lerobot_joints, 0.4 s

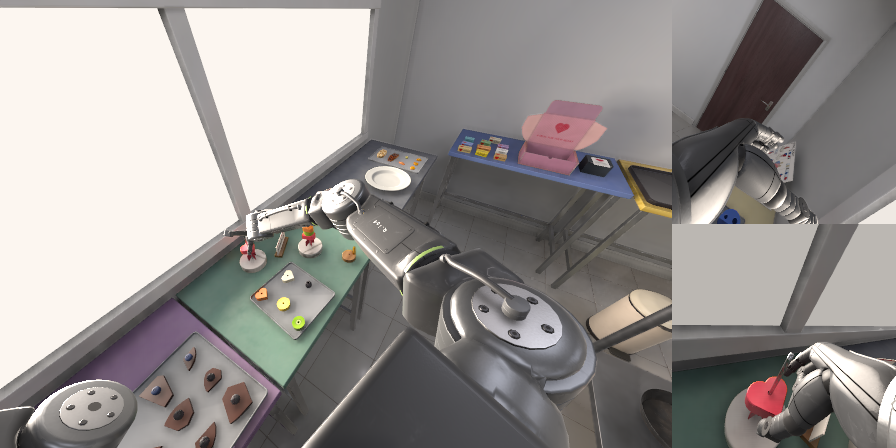R joints 78 25 -113 56 50 -35 102, 707 -199 98, 18 29 -94, 85 -52 0, 40, tips 13 4 105, 12 75 105, 5 36 62, -9 34 55, -18 32 50. L joints 56 -13 33 137 109 71 -111, 360 507 537, 68 70 -22, 72 -69 5, 81, tips 13 10 103, 18 -89 104, 3 -90 105, -11 -90 102, -24 -88 86. Torso joints 765. Base. Head -42 43. Camera 116 -56 690, 54 -49 -68, -68 -74 0
{"right_j1.pos": 77.6, "right_j2.pos": 25.3, "right_j3.pos": -112.7, "right_j4.pos": 56.0, "right_j5.pos": 49.9, "right_j6.pos": -35.0, "right_j7.pos": 102.4, "right_grip.pos": 49, "right_thumb_x.pos": 13.0, "right_thumb_y.pos": 3.5, "right_thumb_z.pos": 104.7, "right_index_x.pos": 12.3, "right_index_y.pos": 74.9, "right_index_z.pos": 105.4, "right_middle_x.pos": 5.0, "right_middle_y.pos": 36.3, "right_middle_z.pos": 61.9, "right_ring_x.pos": -8.5, "right_ring_y.pos": 33.9, "right_ring_z.pos": 55.4, "right_little_x.pos": -17.9, "right_little_y.pos": 32.4, "right_little_z.pos": 50.2, "left_j1.pos": 56.0, "left_j2.pos": -13.3, "left_j3.pos": 32.5, "left_j4.pos": 137.0, "left_j5.pos": 108.9, "left_j6.pos": 71.3, "left_j7.pos": -110.6, "left_grip.pos": 100, "left_thumb_x.pos": 12.6, "left_thumb_y.pos": 10.4, "left_thumb_z.pos": 103.3, "left_index_x.pos": 17.7, "left_index_y.pos": -89.1, "left_index_z.pos": 104.2, "left_middle_x.pos": 3.3, "left_middle_y.pos": -89.6, "left_middle_z.pos": 105.2, "left_ring_x.pos": -10.5, "left_ring_y.pos": -90.1, "left_ring_z.pos": 102.1, "left_little_x.pos": -23.6, "left_little_y.pos": -87.9, "left_little_z.pos": 85.7, "t1.pos": 764.8, "forward.pos": 0.0, "left.pos": 0.0, "turn_left.pos": 0.0, "pan.pos": -42.5, "tilt.pos": 43.0}

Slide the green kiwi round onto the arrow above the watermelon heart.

{"right_j1.pos": 76.7, "right_j2.pos": 39.5, "right_j3.pos": -111.3, "right_j4.pos": 85.6, "right_j5.pos": 28.0, "right_j6.pos": -47.7, "right_j7.pos": 128.3, "right_grip.pos": 49, "right_thumb_x.pos": 13.0, "right_thumb_y.pos": 3.7, "right_thumb_z.pos": 104.7, "right_index_x.pos": 12.3, "right_index_y.pos": 75.0, "right_index_z.pos": 105.4, "right_middle_x.pos": 5.0, "right_middle_y.pos": 36.3, "right_middle_z.pos": 62.0, "right_ring_x.pos": -8.6, "right_ring_y.pos": 33.8, "right_ring_z.pos": 55.5, "right_little_x.pos": -17.3, "right_little_y.pos": 32.5, "right_little_z.pos": 49.4, "left_j1.pos": 56.1, "left_j2.pos": -13.3, "left_j3.pos": 32.5, "left_j4.pos": 137.0, "left_j5.pos": 108.9, "left_j6.pos": 71.4, "left_j7.pos": -110.6, "left_grip.pos": 100, "left_thumb_x.pos": 12.6, "left_thumb_y.pos": 10.4, "left_thumb_z.pos": 103.3, "left_index_x.pos": 17.7, "left_index_y.pos": -89.1, "left_index_z.pos": 104.2, "left_middle_x.pos": 3.3, "left_middle_y.pos": -89.6, "left_middle_z.pos": 105.2, "left_ring_x.pos": -10.5, "left_ring_y.pos": -90.1, "left_ring_z.pos": 102.1, "left_little_x.pos": -23.6, "left_little_y.pos": -87.9, "left_little_z.pos": 85.7, "t1.pos": 764.2, "forward.pos": 0.0, "left.pos": 0.0, "turn_left.pos": 0.0, "pan.pos": -42.4, "tilt.pos": 43.0}
